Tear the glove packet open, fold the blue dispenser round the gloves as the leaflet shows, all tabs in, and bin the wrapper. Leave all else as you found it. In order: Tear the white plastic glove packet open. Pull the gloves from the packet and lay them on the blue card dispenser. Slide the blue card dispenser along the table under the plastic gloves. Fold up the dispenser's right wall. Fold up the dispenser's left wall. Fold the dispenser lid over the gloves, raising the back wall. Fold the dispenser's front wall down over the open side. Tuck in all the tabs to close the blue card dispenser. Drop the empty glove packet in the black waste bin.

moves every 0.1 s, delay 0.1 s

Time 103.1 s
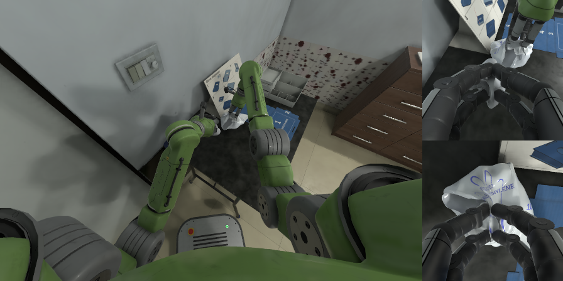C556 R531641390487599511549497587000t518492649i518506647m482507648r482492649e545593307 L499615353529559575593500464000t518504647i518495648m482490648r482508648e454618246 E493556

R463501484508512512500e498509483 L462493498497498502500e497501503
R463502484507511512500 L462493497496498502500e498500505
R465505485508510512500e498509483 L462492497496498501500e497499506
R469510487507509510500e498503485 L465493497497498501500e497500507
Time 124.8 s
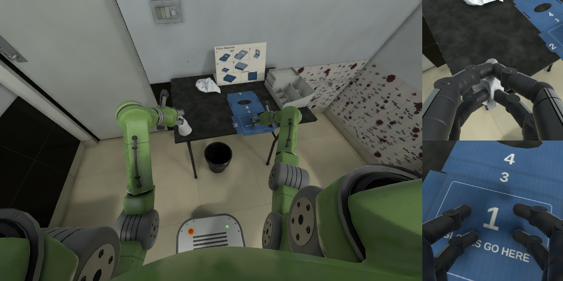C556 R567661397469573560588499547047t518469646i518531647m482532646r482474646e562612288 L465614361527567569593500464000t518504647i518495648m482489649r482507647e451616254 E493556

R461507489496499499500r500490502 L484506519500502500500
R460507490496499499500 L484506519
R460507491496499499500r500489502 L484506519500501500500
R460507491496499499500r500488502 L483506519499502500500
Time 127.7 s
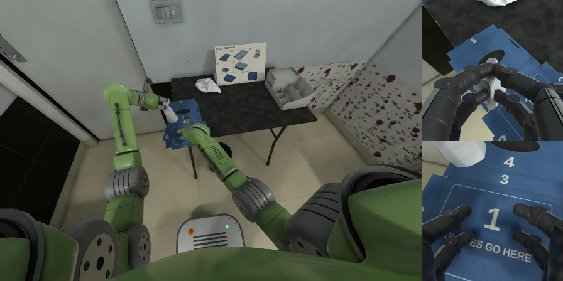C556 R467661376464569563587500549047t518469646i518531647m482532647r482468647e533615273 L441624392533569564589500454000t518504647i518495648m482489649r482507647e439609283 E493556

Rr500495501
hold
Rr500496501
Rm500497500
hold
Rr500497501
hold
Rr500497500
hold
Rr500498500
R500507498m500497500
hold
Rr500499501
hold
Rr500500501
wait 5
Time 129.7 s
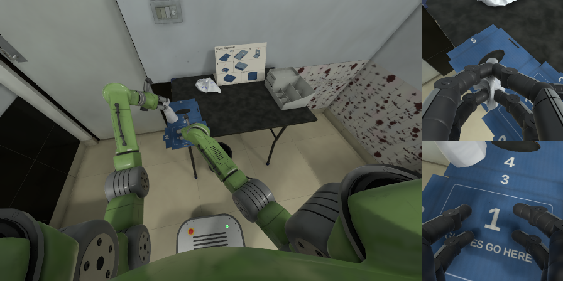C556 R467661376464569563587500549047t518469646i518531647m482531646r482468647e533615273 L441624392533569564589500454000t518504647i518495648m482489649r482507647e439609283 E493556

Rm500496499r500501500
hold
hold
Rm500497500
hold
hold
hold
hold
Rm500498500
hold
hold
Rm500499501r500501501
hold
hold
hold
hold
Rr500501500
Rm500500501
Rm500500501
Rm500501500
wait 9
Rm500501501
hold
hold
hold
hold
hold
Rm500502501
hold
hold
hold
hold
hold
hold
hold
hold
Rm500503500
hold
hold
hold
Rm500502501
hold
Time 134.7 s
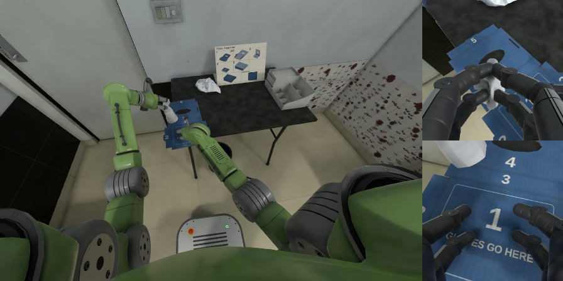C556 R466661376464569563587500549047t518469646i518531647m482531646r482469646e533615273 L441624392533569564589500454000t518504647i518495648m482489649r482507647e439609283 E493556

hold
hold
Rr500499500
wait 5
Rm500503502r500500501
hold
hold
Rm500504501
hold
R502507498
R502507494
R502507491499501500500m500504501
R502507489r500499500
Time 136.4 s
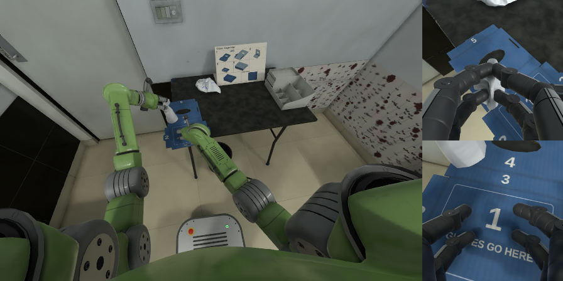C556 R467661375464569563587500549047t518469646i518531647m482531647r482470647e534615273 L441624392533569564589500454000t518504647i518495648m482489649r482507647e439609282 E493556

R502502489499501499500
R502490492m500501500
R504478496497501501500
R509473498493500503500m500498499
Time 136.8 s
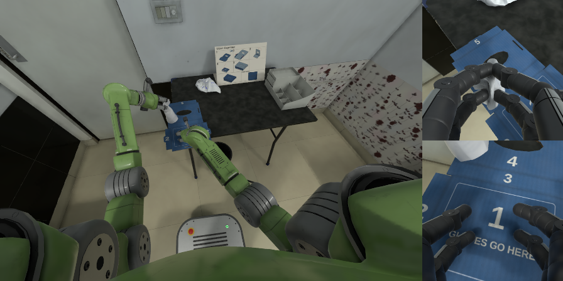C556 R467660371466570563588499548047t518469646i518531647m482534648r482469647e535614270 L441624392533569564589500454000t518504647i518495648m482489649r482507647e439609282 E493556

R516480496489500505500m500497499
R520489495486499506500
R523495495484499506500
R523498495483499507500
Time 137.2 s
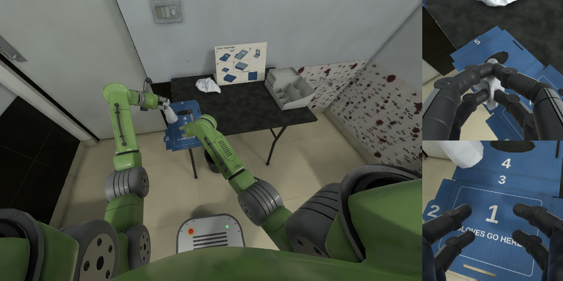C556 R473651370461576552587512547047t518469646i518531647m482532647r482469647e537609271 L441624392533569564589500454000t518504647i518495648m482489649r482507647e439609282 E493556

R523498494483499507500 L505501496500501500500
R523497494483499507500 L518502489501502500500
R524497494483499506500 L528503483502503499500
R524498494484499506500 L532504481502504499500
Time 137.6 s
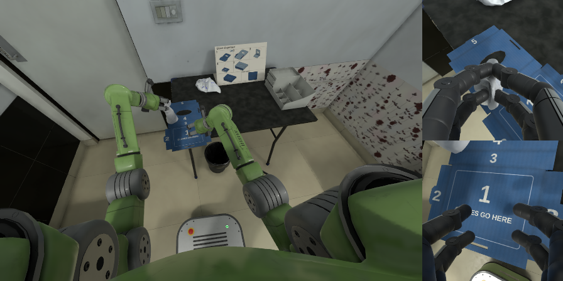C556 R482651367452582532584533543047t518469646i518531647m482531646r482469647e540605275 L444624389534569564588500453000t518504647i518495648m482489649r482507647e441610280 E493556

R524498495484499507500 L532504481502504499500
R523498495483499507500 L532504482502504498500
R523498495483499506500 L531504482502504498500
R523499495484498506500 L530504482502503499500
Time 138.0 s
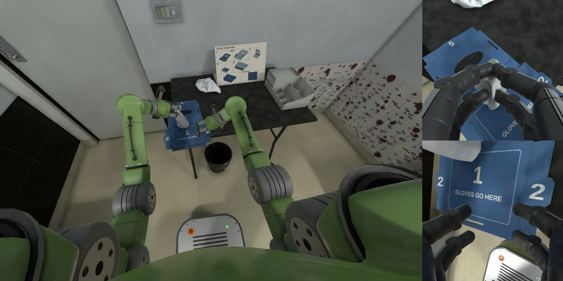C556 R493650364442581508579553532047t518469646i518531647m482531646r482469647e544600284 L460627381539566564585500448000t518504647i518495648m482489649r482507647e447616269 E493556

R522499494484498507500 L531505481502503499500
R522498494483499507500 L532504481502504498500
R519498495486499505500 L527508483502504498500
R511499497493500502500e504495511 L517517486501503499500e503515488
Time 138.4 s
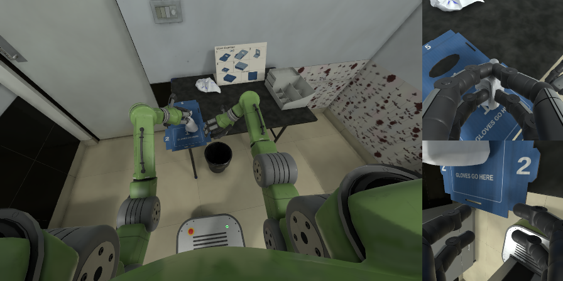C556 R502649361435575490573566520047t518469646i518531647m482531646r482469647e547596291 L472628374543563564583501444000t518504647i518495648m482489649r482507647e450619262 E493556

R503500499498500500500 L506524490500502499500
R499499499 L497526494
L492527496
L489525497
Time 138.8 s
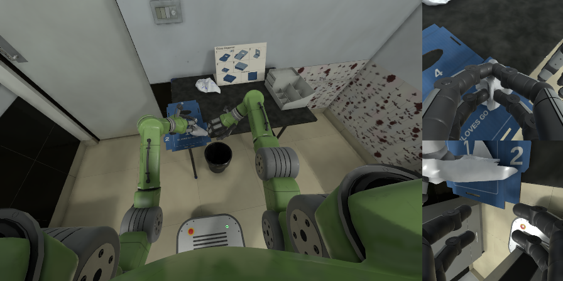C556 R504649361434573485571568516047t518469646i518531647m482531646r482469647e548595294 L476638369545563564581500442000t518504647i518495648m482489649r482507647e450625257 E493556

R500500499 L486523496
L483520495
L481517495
L481516495
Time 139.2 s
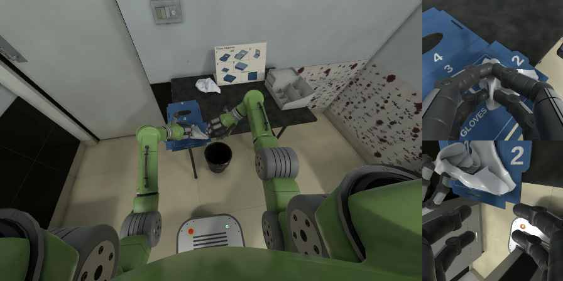C556 R504649361434573485571568516047t518469646i518531647m482531646r482469647e548595294 L470649368546562563581500442000t518504647i518495648m482489649r482507647e449627254 E493556

L481517494
L481516495
L484514496
L492507497
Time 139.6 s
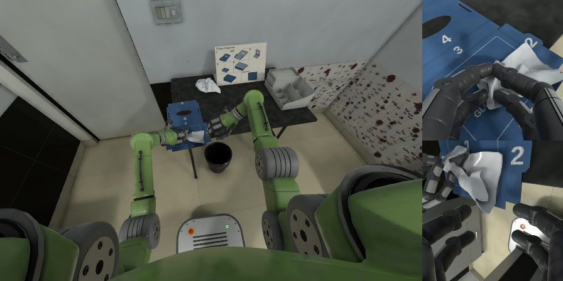C556 R504649361434573485572568516047t518469646i518531647m482531646r482469647e548595294 L462656366546562563581500442000t518504647i518495648m482489649r482507647e448629252 E493556

hold
hold
hold
hold
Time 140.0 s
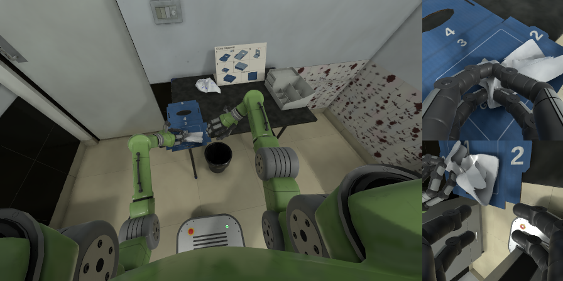C556 R504649361434573485572568516047t518469646i518531647m482531646r482469647e548595294 L459658366546562564581500442000t518504647i518495648m482489649r482507647e448630251 E493556

hold
hold
hold
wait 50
L497500502500496500500
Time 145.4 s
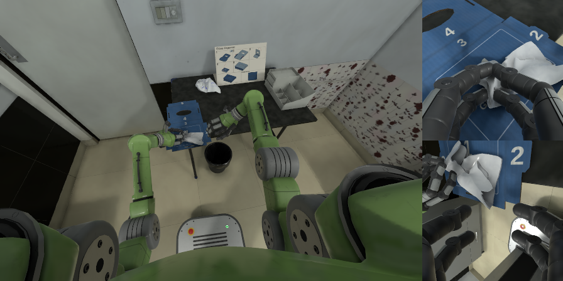C556 R504649361434573485572568516047t518469646i518531647m482531646r482469647e548595294 L460658366546562563581500442000t518504647i518495648m482489649r482507647e448630251 E493556

L495501505500491500500
L495501506500489501500
L495501506500489501500
L494501506500489500500
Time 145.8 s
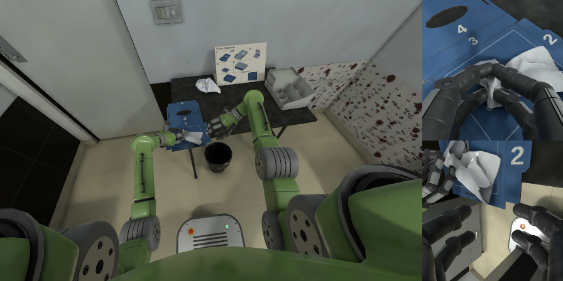C556 R504649361434573485572568516047t518469646i518531647m482531646r482469647e548595294 L457659368537563568588500453000t518504647i518495648m482489649r482507647e449630250 E493556

L495502505499490500500
L496500503500494501500
L499500501
L500500499500499500500
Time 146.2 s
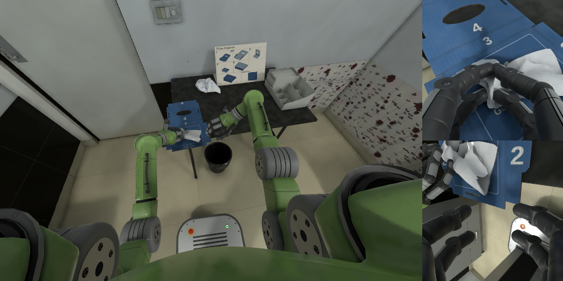C556 R504649361434573485572568516047t518469646i518531647m482531646r482469647e548595294 L455659370529563572593500463000t519504647i518495648m482489649r482507647e449630250 E493556

L500499499
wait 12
Lt500479486i500534476m500538475r500466478
Lt500496494i500514489m500519488r500485490
Lt500517500i500486498m500492497r500512499
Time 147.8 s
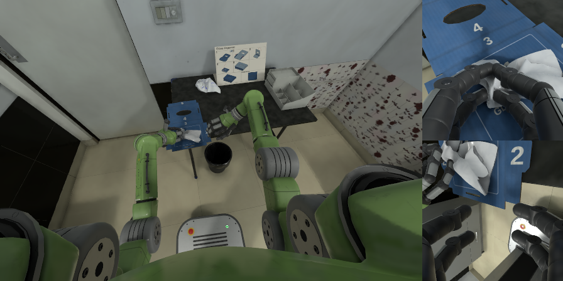C556 R504649361434573485572568516047t518469646i518531647m482531646r482469647e548595294 L455659370528564572593500463000t519504646i518495648m482489649r482507647e449630250 E493556

Lt500523501i500474500m500481498r500523500
Li500474502m500478499r500525501
Lt500512500m500485500r500517500
Lt500505500m500495500r500506500
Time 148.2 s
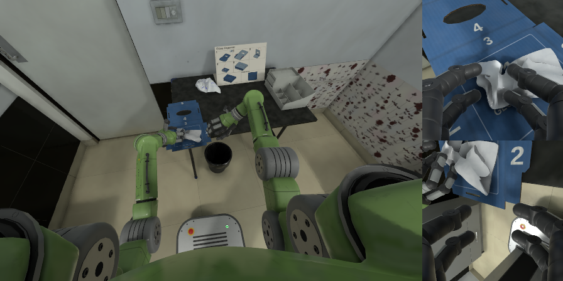C556 R504649361434573485572568516047t518469646i518531647m482531646r482469647e548595294 L455659370528564572593500463035t518526647i518476647m482474647r482526647e449630250 E493556

hold
Lr500499500
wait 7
R500504499e500506500 L500495499
R499514499 L500486499
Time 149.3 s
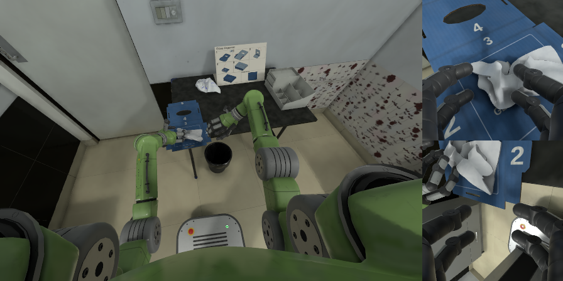C556 R504649361434573485572568516047t518469646i518531647m482531646r482469647e548595294 L455659370528564572593500463046t518531647i518469647m482469647r482531646e449630250 E493556

R499522498 L502481501500501500500
R499523499 L504480504500502500500
R499524499 L508484507500504500500
R498523499 L512492511501506500500
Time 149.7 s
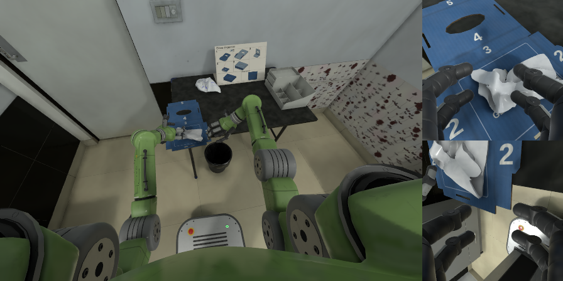C556 R504657361434573484571568516047t518469646i518531647m482531646r482469647e548599294 L456651371529563572593500462046t518531647i518469647m482469647r482531646e449628252 E493556

R499519499 L514497514501508499500
R500509499 L515499515501508499500
R500501499 L512499512501507500500
L506499505
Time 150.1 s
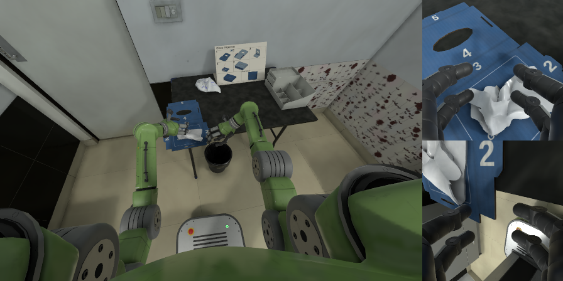C556 R503665361434573484571568516047t518469646i518531647m482531646r482469647e548602295 L462649377537563569588500452046t518531647i518469647m482469647r482531646e448626259 E493556

hold
hold
hold
L500509499
